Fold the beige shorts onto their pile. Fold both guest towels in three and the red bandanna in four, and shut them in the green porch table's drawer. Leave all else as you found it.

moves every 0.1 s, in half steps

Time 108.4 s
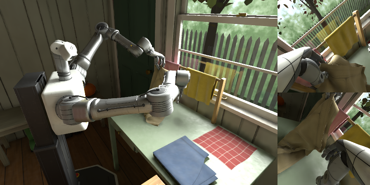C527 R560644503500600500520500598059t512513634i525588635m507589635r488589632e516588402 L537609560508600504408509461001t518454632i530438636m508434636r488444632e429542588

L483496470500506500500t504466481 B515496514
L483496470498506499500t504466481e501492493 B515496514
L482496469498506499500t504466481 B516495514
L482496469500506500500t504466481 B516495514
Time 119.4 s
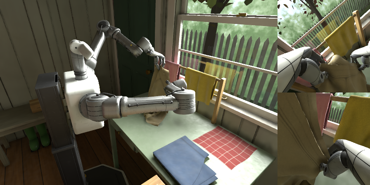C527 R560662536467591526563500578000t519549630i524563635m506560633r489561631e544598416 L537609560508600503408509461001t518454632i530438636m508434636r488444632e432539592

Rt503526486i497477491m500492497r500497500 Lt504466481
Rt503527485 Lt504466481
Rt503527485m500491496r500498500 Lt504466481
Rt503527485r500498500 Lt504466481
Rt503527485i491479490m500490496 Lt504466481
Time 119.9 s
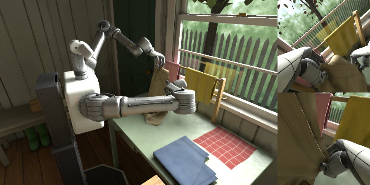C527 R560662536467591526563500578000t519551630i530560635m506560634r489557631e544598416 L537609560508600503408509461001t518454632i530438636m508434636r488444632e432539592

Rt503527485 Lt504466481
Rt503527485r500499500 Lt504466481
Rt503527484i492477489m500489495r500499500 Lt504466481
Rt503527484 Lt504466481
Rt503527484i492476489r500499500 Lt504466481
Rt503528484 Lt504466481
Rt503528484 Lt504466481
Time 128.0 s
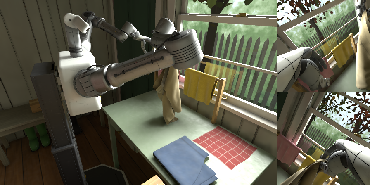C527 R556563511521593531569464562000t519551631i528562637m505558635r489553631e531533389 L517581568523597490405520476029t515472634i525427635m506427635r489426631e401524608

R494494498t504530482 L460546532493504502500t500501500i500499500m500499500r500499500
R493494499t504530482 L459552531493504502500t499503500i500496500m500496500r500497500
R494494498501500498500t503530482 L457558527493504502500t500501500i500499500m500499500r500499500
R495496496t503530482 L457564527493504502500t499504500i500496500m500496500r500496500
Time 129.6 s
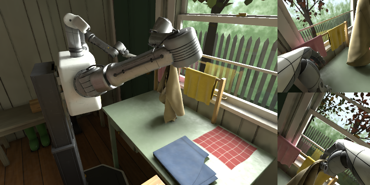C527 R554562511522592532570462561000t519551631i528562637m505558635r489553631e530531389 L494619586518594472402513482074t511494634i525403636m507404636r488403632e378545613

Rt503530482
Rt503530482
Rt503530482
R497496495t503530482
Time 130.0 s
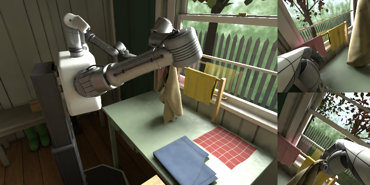C527 R554562511522592532570462561000t519551631i528562637m505558635r489553631e530531389 L494619586518594472403513482079t511496634i525402636m507401635r488401631e378545613

Rt503530482
Rt504530482
Rt503530482
Rt503530482
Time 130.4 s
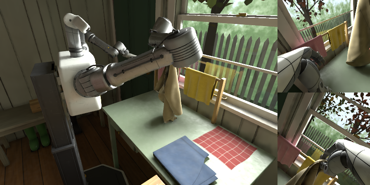C527 R554561511522592532570462561000t519551631i528562637m505558635r489553631e530531389 L494619586518594472403513482079t511497634i525402636m507401635r488401631e378545613

Rt503530482
Rt503530482
Rt503530482
Rt503530482
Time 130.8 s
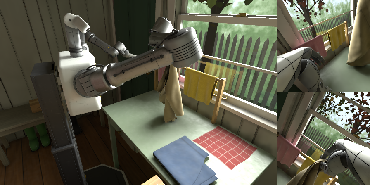C527 R554561511522592532570462561000t519551631i528562637m505558635r489553631e530531389 L494619586518594472403513482079t511497634i525402636m507401635r488401631e378545613

Rt503530482
Rt503530482
Rt503530482
Rt503530482
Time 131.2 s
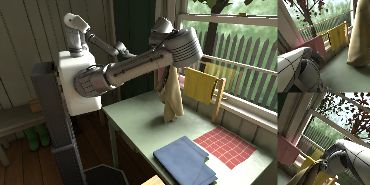C527 R554561511522592532570462561000t519551631i528562637m505558635r489553631e530531389 L494619586518594472403513482079t511497634i525402636m507401635r488401631e378545613

Rt503530482
Rt503530482
Rt503530482
Rt503530482
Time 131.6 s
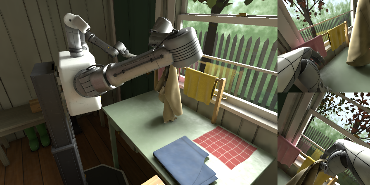C527 R554561511522592532570462561000t519551631i528562637m505558635r489553631e530531389 L494619586518594472403513482079t511497634i525402636m507401635r488401631e378545613

Rt503530482
Rt503530482
Rt503530482
Rt503530482
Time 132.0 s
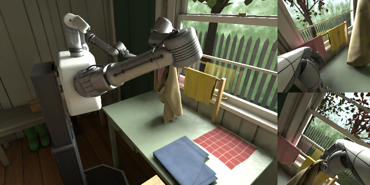C527 R554561511522592532570462561000t519551631i528562637m505558635r489553631e530531389 L494619586518594472403513482079t511497634i525402636m507401635r488401631e378545613

Rt503530482
Rt503530482
Rt503530482
Rt503530482
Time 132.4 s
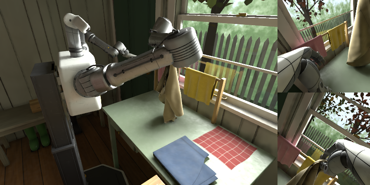C527 R554561511522592532570462561000t519551631i528562637m505558635r489553631e530531389 L494619586518594472403513482079t511497634i525402636m507401635r488401631e378545613

Rt503530482
Rt503530482
Rt503530482
Rt503530482
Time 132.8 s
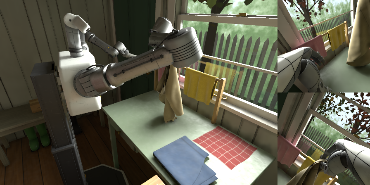C527 R554561511522592532570462561000t519551631i528562637m505558635r489553631e530531389 L494619586518594472403513482079t511497634i525402636m507401635r488401631e378545613

Rt503530482
Rt503530482
Rt503530482
Rt503530482
Rt503530482
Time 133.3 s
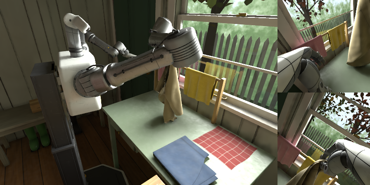C527 R554561511522592532570462561000t519551631i528562637m505558635r489553631e530531389 L494619586518594472403513482079t511497634i525402636m507401635r488401631e378545613

Rt503530482
Rt503530482
Rt503530482
Rt503530482
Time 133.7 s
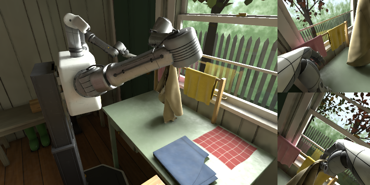C527 R554561511522592532570462561000t519551631i528562637m505558635r489553631e530531389 L494619586518594472403513482079t511497634i525402636m507401635r488401631e378545613

Rt503530482
Rt503530482
Rt503530482
Rt503530482
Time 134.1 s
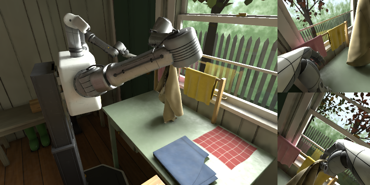C527 R554561511522592532570462561000t519551631i528562637m505558635r489553631e530531389 L494619586518594472403513482079t511497634i525402636m507401635r488401631e378545613

Rt503530482
Rt503530482
Rt503530482
Rt503530482
Rt503530482
Rt503530482
Rt503530482
Rt503530482
Rt503530482
Rt503530482
Rt503530482
Rt503530482
Rt503530482
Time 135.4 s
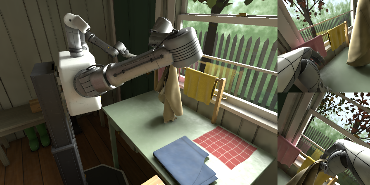C527 R554561511522592532570462561000t519551631i528562637m505558635r489553631e530531389 L494619586518594472403513482079t511497634i525402636m507401635r488401631e378545613

Rt503530482
Rt503530482
Rt503530482
R498496496500504500500t503530482 L499498494500498500500
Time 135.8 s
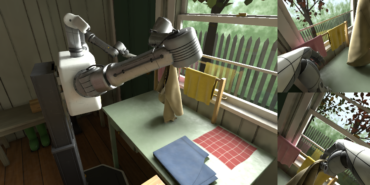C527 R554561511522592531570462561000t519551631i528562637m505558635r489553631e530531389 L494619586518594472403513482079t511497634i525402636m507401635r488401631e378545613

R501496498500512497500t503530482 L503498490499494502500
R504494501500520497500t503530482 L508496484496490502500t500501500i500499500m500499500r500499500
R507492504498522499500t503530482 L514494480494486501500
R510490506497522497500t503530482 L516496474494486501500
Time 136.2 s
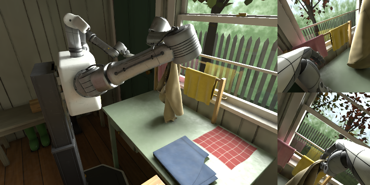C527 R556561512528592527577462551000t519551631i528562637m505558635r489553631e531530394 L496619583519593470404511473080t511497634i525401636m507401635r488400631e380545614

R513490506498524496500t503530482 L517496470494486501500
R513490506500524497500t503530482 L520496467493486502500
R516490506498524499500t503530482 L523494467493486502500
R518488507497524497500t503530482e498480546 L522494464494486501500i500499500m500499500r500499500
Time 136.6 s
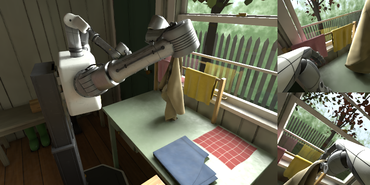C527 R560559514533592520585461537000t519551631i528562637m505558635r489553631e532527403 L501618577521592468408508463080t511497634i525401636m507401635r488400631e388545615

R516488508498524496500t503530482e497482547 L522494464494486501500
R516488508498524496500t503530482e499486548 L522496464494488501500t500501500
R518490507498524496500t503530482e499490548 L522496464494488501500
R518488507498522496500t503530482e497490547 L524494462494486501500
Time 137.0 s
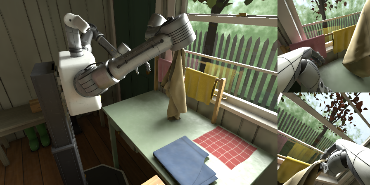C527 R564557516538591513589460522000t519551631i528562637m505558635r489553631e531523412 L507617569524591466412506453082t511498634i525400636m507400635r488399631e397544616

R515488507497522497500t503530482 L524494465494486501500
R513490506498524499500t503530482 L520494467493486502500i500499500m500499500r500499500
R513490506500524497500t503530482 L517496470493486502500
R510490506498524496500t503530482 L515496473494488501500t500501500
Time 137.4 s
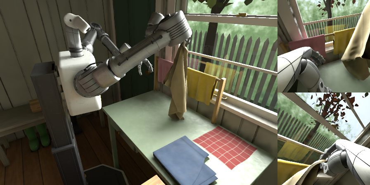C527 R568556518541591505591459507000t519551631i528562637m505558635r489553631e530521422 L512617563527589464417502444083t511498634i525399636m507399635r488399632e407544616

R509492505498522496500t503530482 L512496476494488501500
R506494502498520496500t503530482 L510498482496488502500
R503494500500512497500t503530482 L505498488497492500500
Rt503530482
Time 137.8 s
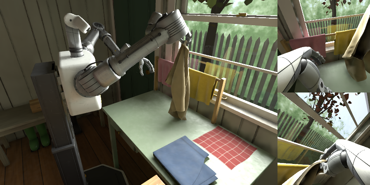C527 R570555519543590499590457497000t519551631i528562637m505558635r489553631e528520429 L514617560529588463421500438084t510499634i525399636m507399635r488399631e413544616

Rt503530482
Rt503530482
Rt503530482
Rt503530482 L498498499
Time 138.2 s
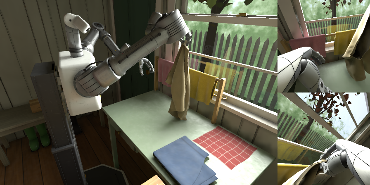C527 R570555518543590499590457497000t519551631i528562637m505558635r489553631e528520429 L513617560529588463421500438084t510499634i525399636m507399635r488399631e413544616

Rt503530482 L501498498
Rt503530482
Rt503530482
Rt503530482 L498498496
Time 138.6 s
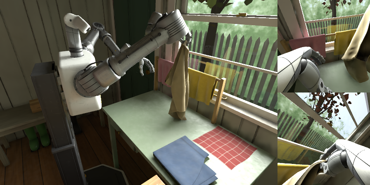C527 R570555519543590499590457497000t519551631i528562637m505558635r489553631e528520430 L514617560529588463421500438084t510499634i525399636m507399635r488399631e413544616

Rt503530482
Rt503530482
Rt503530482
Rt503530482
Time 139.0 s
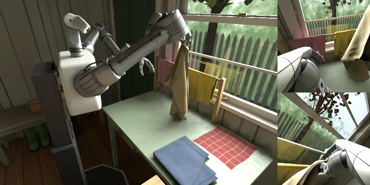C527 R570555519543590499590457497000t519551631i528562637m505558635r489553631e528520429 L514617560529588463421500438084t510499634i525399636m507399635r488399631e413544616

Rt503530482
Rt503530482
Rt503530482
Rt503530482
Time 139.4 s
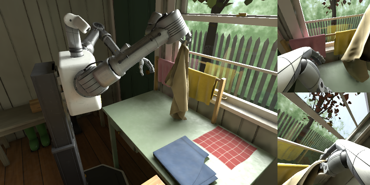C527 R570555519543590499590457497000t519551631i528562637m505558635r489553631e528520429 L514617560529588463421500438084t510499634i525399636m507399635r488399631e413544616

Rt503530482
Rt503530482
Rt503530482
Rt503530482
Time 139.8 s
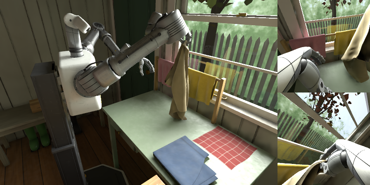C527 R570555519543590499590457497000t519551631i528562637m505558635r489553631e528520429 L514617560529588463421500438084t510499634i525399636m507399635r488399632e413544616

Rt503530482
Rt503530482
Rt503530482
Rt503530482
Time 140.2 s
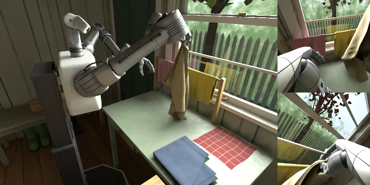C527 R570555519543590499590457497000t519551631i528562637m505558635r489553631e528520430 L514617560529588463421500438084t510499634i525399636m507399635r488399631e413544616

Rt503530482
Rt503530482
Rt503530482
Rt503530482
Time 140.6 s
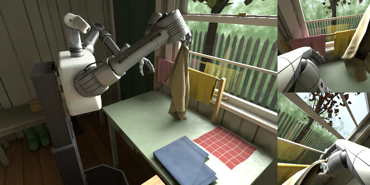C527 R570555519543590499590457497000t519551631i528562637m505558635r489553631e528520430 L514617560529588463421500438084t510499634i525399636m507399635r488399631e413544616

Rt503530482
Rt503530482
Rt503530482
Rt503530482
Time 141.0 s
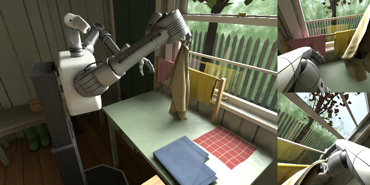C527 R570555519543590499590457497000t519551631i528562637m505558635r489553631e528520430 L514617560529588463421500438084t510499634i525399636m507399635r488399631e413544616

Rt503530482
Rt503530482
Rt503530482
Rt503530482
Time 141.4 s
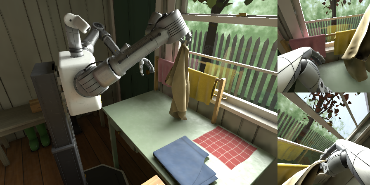C527 R570555519543590499590457497000t519551631i528562637m505558635r489553631e528520430 L514617560529588463421500438084t510499634i525399636m507399635r488399632e413544616

Rt503530482
Rt503530482
Rt503530482
Rt503530482
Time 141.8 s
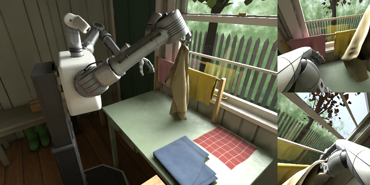C527 R570555519543590499590457497000t519551631i528562637m505558635r489553631e528520430 L514617560529588463421500438084t510499634i525399636m507399635r488399631e413544616

Rt503530482
Rt503530482
Rt503530482
Rt503530482
Rt503530482
Rt503530482
Rt503530482
Rt503530482
Rt503530482
Rt503530482
Rt503530482
Rt503530482
Rt503530482
Rt503530482
Rt503530482
Rt503530482
Rt503530482
Rt503530482
Rt503530482
Rt503530482
Rt503530482
Rt503530482
Rt503530482
Rt503530482
Rt503530482
Rt503530482
Rt503530482
Rt503530482
Rt503530482
Rt503530482
Rt503530482
Rt503530482
Rt503530482
Rt503530482
Rt503530482
Rt503530482
Rt503530482
Rt503530482
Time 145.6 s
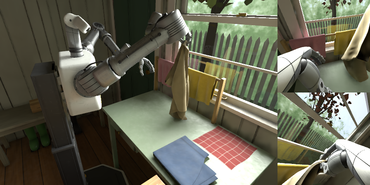C527 R570555519543590499590457497000t519551631i528562637m505558635r489553631e528520430 L514617560529588463421500438084t510499634i525399636m507399635r488399631e413544616

Rt503530482
Rt503530482
Rt503530482
Rt503530482
Rt503530482
Rt503530482
Rt503530482
Rt503530482
Rt503530482
Rt503530482
Rt503530482
Rt503530482
Rt503530482
Rt503530482
Rt503530482
Rt503530482
Rt503530482
Rt503530482
Rt503530482
Rt503530482
Rt503530482
Rt503530482
Rt503530482
Rt503530482
Rt503530482
Rt503530482
Rt503530482
Rt503530482
Rt503530482 L502498491500496500500m500499500r500499500
Rt503530482 L510496482500488500500
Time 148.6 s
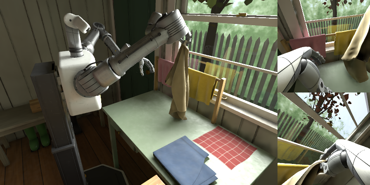C527 R570555519543590499590457497000t519551631i528562637m505558635r489553631e528520429 L514617560530588463423500437084t510499634i525399636m507399635r488398632e414544616

Rt503530482 L516494472500480500500t500501500i500499500
Rt503530482 L524492462501478498500
Rt503530482 L529492456500478497500i500499500m500499500r500499500e585490477
Rt503530482 L531492453498480499500e587482468
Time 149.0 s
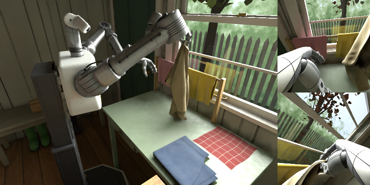C527 R570555519543590499590457497000t519551631i528562637m505558635r489553631e529520429 L520615552536588468434500425086t510500634i525398636m507398635r488397632e428543613

Rt503530482 L532490449500480500500i500499500e592486462
Rt503530482 L534490447501478498500e595488454
Rt503530482 L536490447500478497500t500501500m500499500r500499500
Rt503530482 L538492448500478500500
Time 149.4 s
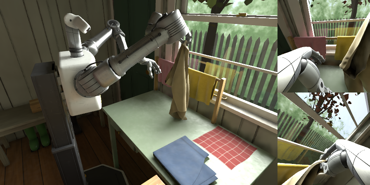C527 R570555519543590499590457497000t519551631i528562637m505558635r489553631e528520430 L528614543541587473445500416087t510501634i525397636m507397635r488397632e447539604

Rt503530482 L535492451500478500500t500501500i500499500
Rt503530482 L533492454500478497500e572512454
Rt503530482 L532498462500484497500e562534466
Rt503530482 L532508472500492500500e548548480
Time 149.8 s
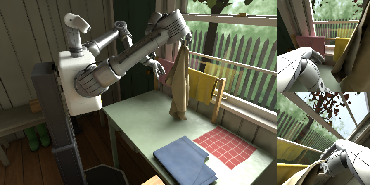C527 R570555518543590499590457497000t519551631i528562637m505558635r489553631e528520430 L537613534545587480459500409089t510502634i525396636m507397635r488396632e462541594

Rt503530482 L532516480e537556490
Rt503530482 L534524484e533562491
Rt503530482 L534526484e530566492
Rt503530482 L534526484e526570493
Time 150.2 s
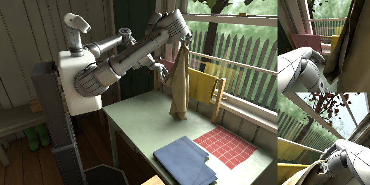C527 R570555518543590499590457497000t519551631i528562637m505558635r489553631e528520430 L544619530545587480459500409089t510502634i525396636m507397635r488396632e470553592

Rt503530482 L530524486e521556494
Rt503530482 L525520489
Rt503530482 L515514492
Rt503530482
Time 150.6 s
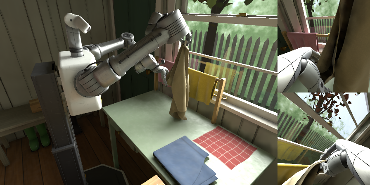C527 R570555518543590499590457497000t519551631i528562637m505558635r489553631e528520429 L550623528545587480459500409089t510502634i525396636m507397635r488396632e473561590

Rt503530482
Rt503530482 L497498500
Rt503530482
Rt503530482 L498498499
Rt503530482
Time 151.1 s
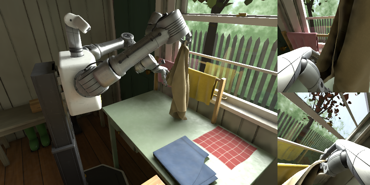C527 R570555518543590499590457497000t519551631i528562637m505558635r489553631e528520429 L550623529545587480459500409089t510502634i525396636m507397635r488396632e474562590

Rt503530482
Rt503530482
Rt503530482
Rt503530482
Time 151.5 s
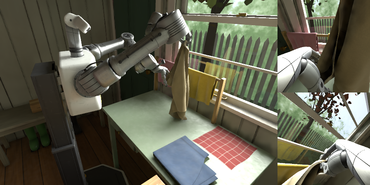C527 R570555518543590499590457497000t519551631i528562637m505558635r489553631e528520429 L550623528545587480459500409089t510501634i525396636m507397635r488396632e474561590

Rt503530482
Rt503530482
Rt503530482
Rt503530482 Lt500498500i500501500m500502500r500501500
Rt503530482 L500496497i499500500m499500500r500502500
Rt503530482 L503492497t500491501i499504501m500503500r500504500
Rt503530482 L503492497t500499500i500501500m500502500r500501500
Rt503530482 L501492498t500499500i500503500m500503500r500502500
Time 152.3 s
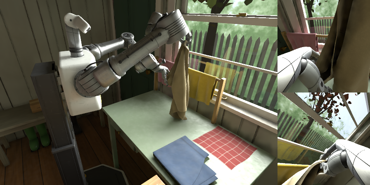C527 R570555518543590499590457497000t519551631i528562637m505558635r489553631e528520429 L550622528545587480459500409081t511497634i525399636m507399635r488399632e474561589

Rt503530482 Li500501499m500502500
Rt503530482 L498496499t500501500i500500499m500501500
Rt503530482 Lt500486500i500505501m500504500r500504500
Rt503530482 Lt500500499i500501500m500502500r500501500
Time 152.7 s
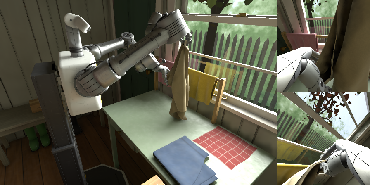C527 R570555518543590499590457497000t519551631i528562637m505558635r489553631e528520429 L551622528545587480459500409072t512491635i525402636m506403635r488402631e474561589

Rt503530482 Lt500500499i500503500m500502500r500502500
Rt503530482 Lt500494500i500505500m500504500
Rt503530482 Lt501480499i500511500m500507499r500504500
Rt503530482 Lt500499500i500501500m500502500r500503500
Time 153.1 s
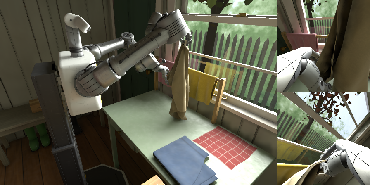C527 R570555518543590499590457497000t519551631i528562637m505558635r489553631e528520429 L551622528545587480459500409055t513481634i525410636m506408635r488405631e474561589

Rt503530482 Lt499504500i500500499m500501500
Rt503530482 Lt498510500i500497499m500498500r500501500
Rt503530482 Lt500502500m500501500
Rt503530482 Lt500499500i500501500r500503500
Rt503530482 Lt500499500m500501500r501500500
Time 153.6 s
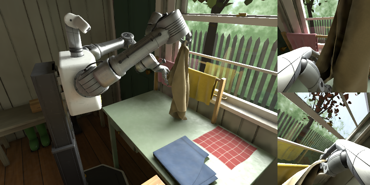C527 R570555518543590499590457497000t519551631i528562637m505558635r489553631e528520429 L551622528545587480459500409064t512489634i525408635m506408635r489407631e474561589

Rt503530482 Lt500497500i500505500m500503500r500503500
Rt503530482 Lt500497500i500503500m500501500r500504500
Rt503530482 Lt501487499i500507500m500504500
Rt503530482 Lt500499500i500501500
